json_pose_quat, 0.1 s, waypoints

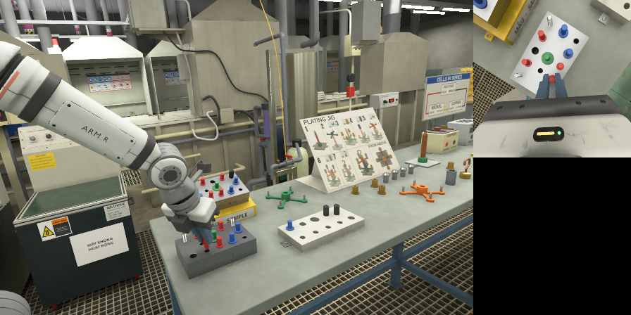R 447 -29 80, 38 14 -91, 32 -95 -1, 11. Base. Camera 139 -493 415, 66 71 -26, 71 -70 -9
{"arm": {"position": [0.447, -0.029, 0.080], "rotation": [0.038, -0.965, -0.160, -0.204], "gripper": 0.011}, "base": [0.000, 0.000, 0.000]}

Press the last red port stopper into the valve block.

{"arm": {"position": [0.447, -0.029, 0.069], "rotation": [0.035, -0.966, -0.159, -0.201], "gripper": 0.000}, "base": [0.001, 0.000, 0.000]}
